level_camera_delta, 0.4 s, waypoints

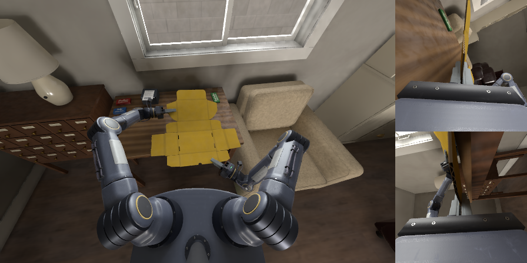R 89 741 313, -83 -7 56, -9 100 -2, 3. L -158 643 631, 94 16 30, 29 -84 -45, 2. Base. Head 0 54. Camera 1505, 0 82 58, 100 0 0

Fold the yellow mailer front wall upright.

R499503502502501490497 L501470441563513490498 B500500500
